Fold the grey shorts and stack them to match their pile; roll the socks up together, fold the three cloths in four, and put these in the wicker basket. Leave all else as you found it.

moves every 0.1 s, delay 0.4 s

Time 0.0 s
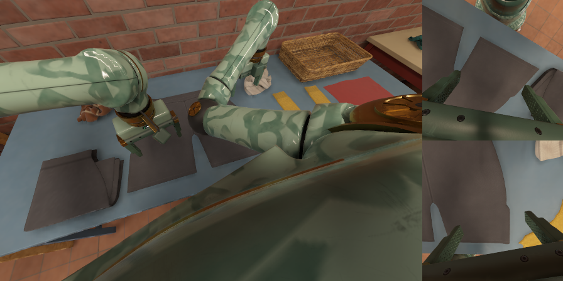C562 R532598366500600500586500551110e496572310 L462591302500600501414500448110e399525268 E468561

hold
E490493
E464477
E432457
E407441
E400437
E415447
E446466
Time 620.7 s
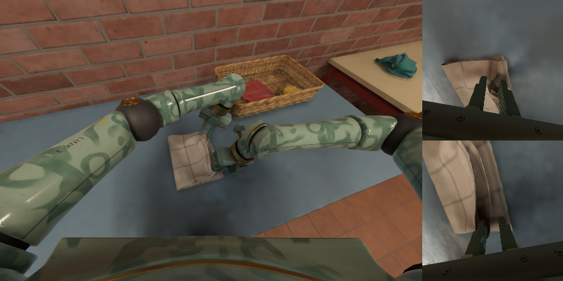C556 R503616303453588503587546521022e600558295 L491617341455588483588540476022e459557306 E500556

R516495501501500495503 L514495507504495496503
R517492501502500494503 L514492507505494495500
R512492500502500494506 L509491506504493495506
R507490499502500492500 L505490505503491493500
R504489498502500490506 L502488504503489492506
R502486497502500490500 L500486503503488491500
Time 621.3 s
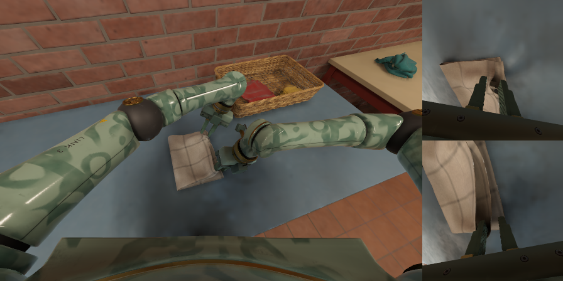C556 R506616303456590504588542521025e602556294 L495616342458589483590538480025e462556306 E500556

R501484496503500490507 L498484503503488490507
R499482496503500489500 L496482503503488490500
R497480496502500489506 L494480502503488491506
R495478495502500490500 L491478502502488491500
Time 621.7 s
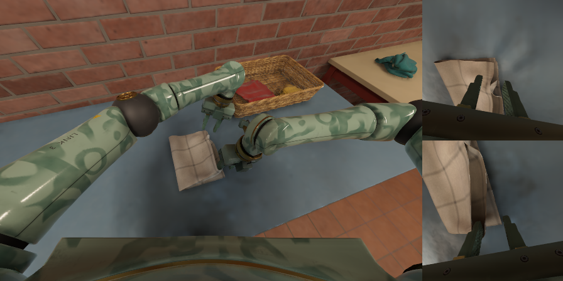C556 R510611303467594507592531522037e600549297 L497611344469594483595530494037e458554308 E500556

R493478495502499491500 L490478501502489491500
R495486496501499494500 L493485500502493494500
hold
hold
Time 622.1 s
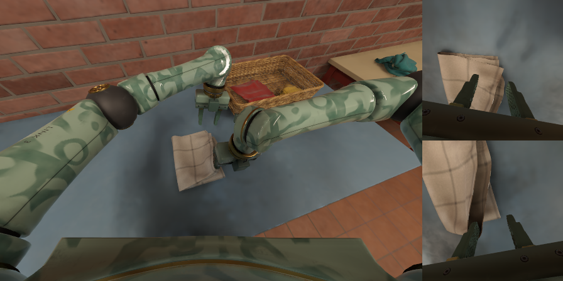C556 R510603301483598511596514522050e588535305 L496603346488598484598514515050e442550311 E500556

hold
hold
hold
hold
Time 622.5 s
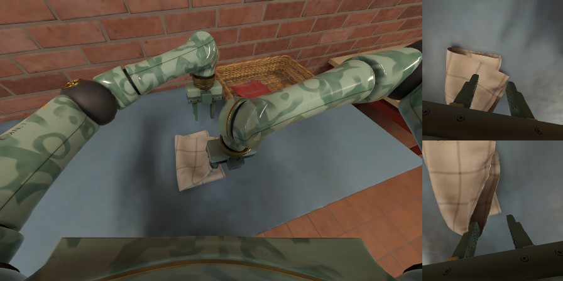C556 R508598300490599512597507523050e583530307 L493598346497599486597506524050e437549311 E500556

hold
R499501497500493499500 L502501498500507499503
R498503495500485498500 L504503496501513499500
R498504494500482498500 L505504496502515499500
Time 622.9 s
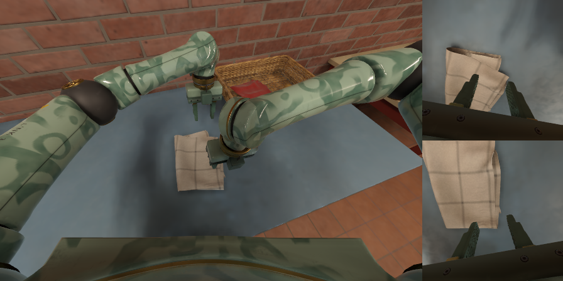C556 R508598300490599512597507523050e583530307 L493598346497599485597507523050e437549311 E500556

R498504494500482498500 L506504496502515498500
R498504494500482498500 L506504496501515498500
R498504494500482498497 L505504496501515498504
R498504494499482498500e497510501 L505504496502515498500
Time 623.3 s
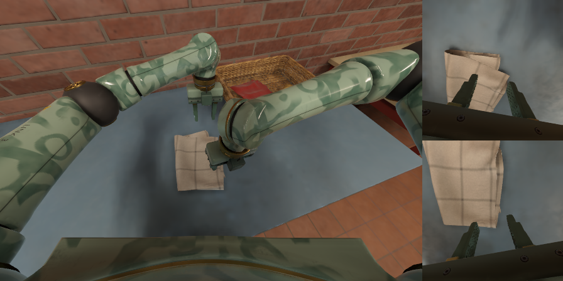C556 R507599299490599511594506533050e583531307 L494599346496599486599506514053e437551311 E500556

R498504494499482498500e496510501 L505504495502515498500
R498504495500482498500e496507501 L506504496502515499500
R498504495500482498500e495506501 L506503496502515499503
R499503494500482498500e495506501 L506504496502515498500
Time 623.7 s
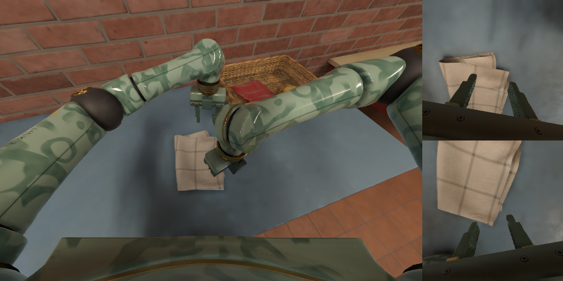C556 R507601297491599508582503558047e581534307 L496601344496599489600503491057e438554310 E500556

R499503494500482498500e495506501 L505504496501515498500
R498504494499482498500e494506501 L505504496501515498500
R498504494499482498500e494506501 L505504496502515498503
R499504495500482498500e493506500 L505504496502515499500
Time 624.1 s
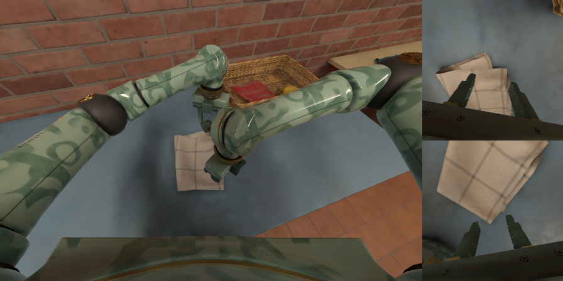C556 R506603295493600505563501578047e579537308 L499603342496600493595502469060e439557310 E500556

R498504495500482498497e493506501 L506504496502515499500
R498504494500482498500e493506501 L506503496502515498500
R499504495500482498500 L506504496501515498503
R499503495500483498500 L506504496501515498500
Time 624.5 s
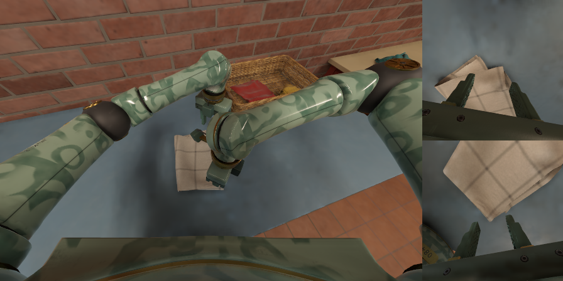C556 R505604292495600502539500592047e577540308 L501604341497600496585500448063e440561308 E500556

R499503494499484498500 L506504495502514499500
R499502496499490498500 L503502497501509499500
R499501499500496499500
hold
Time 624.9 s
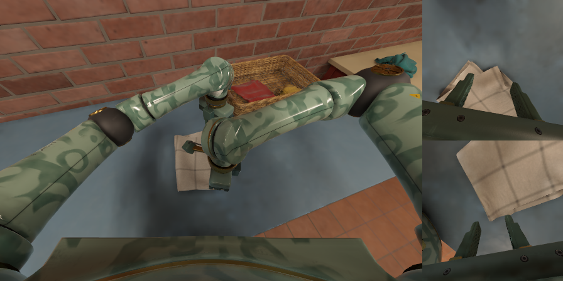C556 R504606290498600501513499599044e575542309 L504606339499600499571500430066e441564307 E500556

hold
R500509499501501501500 L499509495500504500500
R499519498502501501500 L498519491500509500496
R499521498502500501500 L498522492500511500500
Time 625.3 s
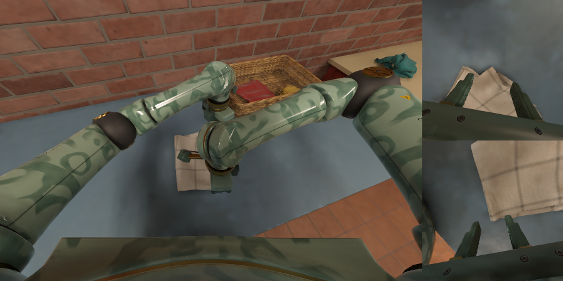C556 R504608289500600500497500600044e572543309 L505608338500600500561500421066e441566306 E500556

R499518499502500501500 L498519494500511500500
R500516499 L499516496501507500500
R500514499501500500500e500515497 L500514499
R500512499 L500513499
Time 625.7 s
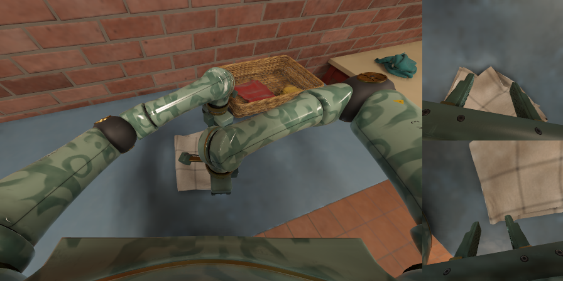C556 R504613288499600502497498600044e572549308 L505613336500600500554500416062e440571304 E500556

R500509500 L500510500
R500505500 L500505500
L500501499
hold
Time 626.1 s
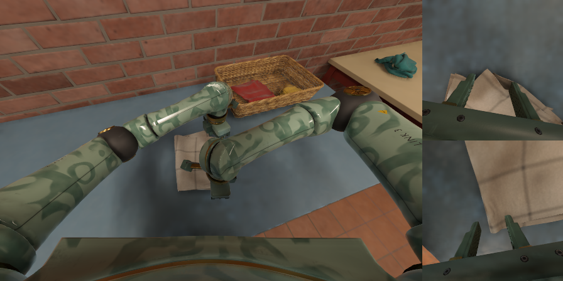C556 R504620288499600503497497600044e572554307 L504620335500600500546500411062e440576301 E500556

hold
R500500499 L500501499
R500501499 L500502499
hold
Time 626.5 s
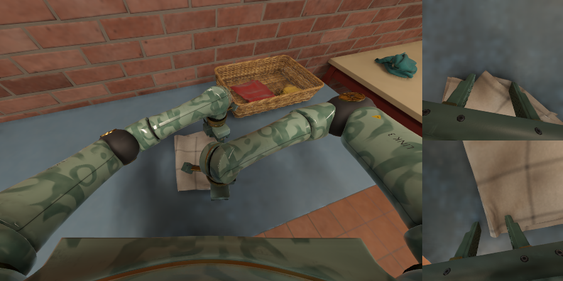C556 R504622288499600504497496600044e572555307 L504622335500600501547500412062e440576301 E500556

hold
R500501500
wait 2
R500501501500500500493
R500501502500500500485
R500501503
R500501503499500500493
R500501504
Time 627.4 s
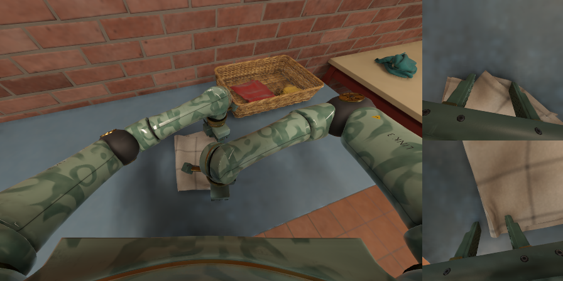C556 R504622289499600504497496600044e572556307 L504622335500600501547501412062e440576301 E500556

R500501503499500500490
R500501504500500500490
R500501503500500500495
R500501504
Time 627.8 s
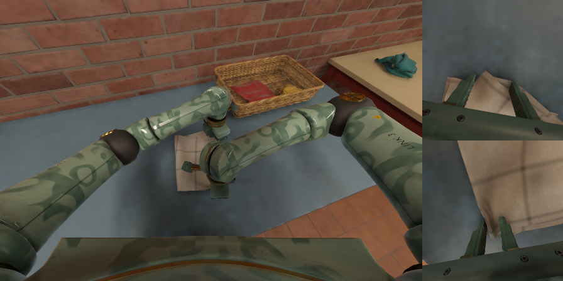C556 R504622290499600504497496600022e573556307 L504622335500600501547501411062e440576301 E500556

R500501504
R500501504
R500501504500500500495
hold
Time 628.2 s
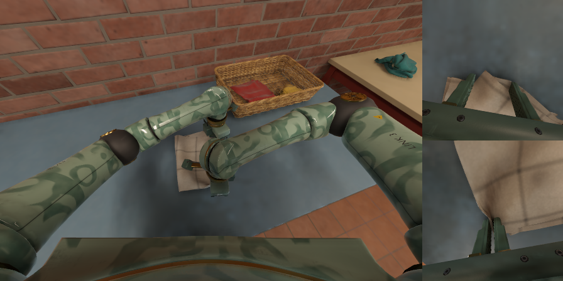C556 R503622291499600504497496600007e573555307 L504622335500600501547501411062e440576301 E500556

hold
hold
R501499501 L500502500499500500490
R500497503 L500502500499500500490
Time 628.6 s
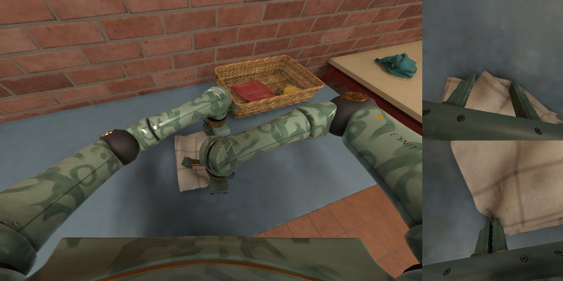C556 R503622293499600504497496600003e573555307 L504622335500600501547500411062e440576301 E500556

R500495504 L500501500500500500490
R499495504 L499501500501500500490
R499497503 L499502501501500500493
R499499503 L499502500500500500490
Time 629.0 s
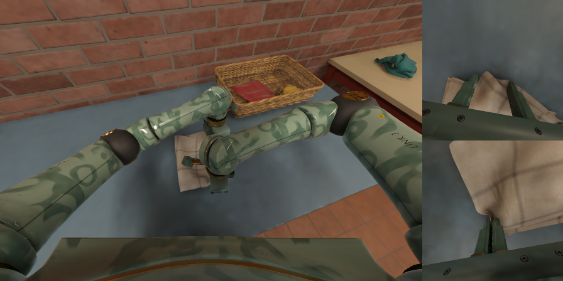C556 R503621293499600504497496600003e573555307 L504622335500600500546500411052e441576301 E500556

R500499504 L499502500500500500490
R500500504 L499502501500500500490
R499500503
R499500503 L499502500501500501490
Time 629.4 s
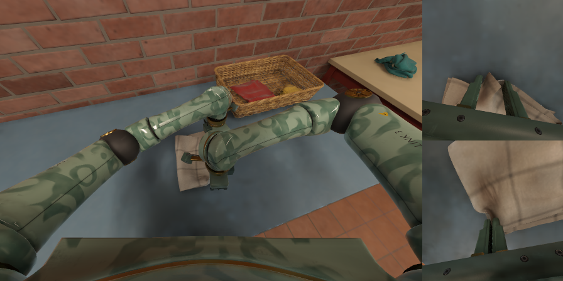C556 R503620295499600504497496600003e573553307 L504622335500600500546500411034e440576301 E500556

R499500504
R500500504 L499502501501500500492
R499499503 L499502501500500500492
R499499503
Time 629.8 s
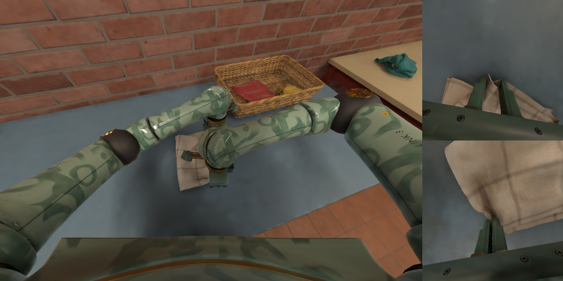C556 R503620297499600504497496600003e574553307 L504622335500600499546499411016e440576301 E500556

R499500504
R500500504
hold
R500500501
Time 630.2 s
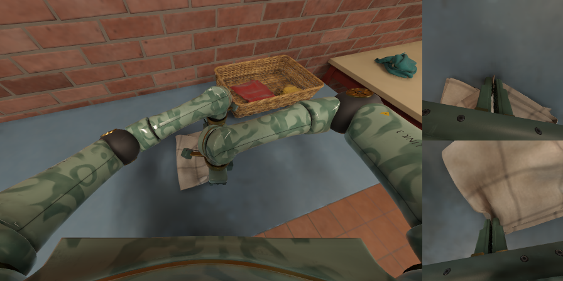C556 R503620298499600504497496600003e573553307 L504622335500600500546500411006e441576301 E500556

hold
hold
R499495500501499500500 L497494500499500499500
R498490501501498500500 L495487500498500499500
R497488501501498500500 L494483501497500499495
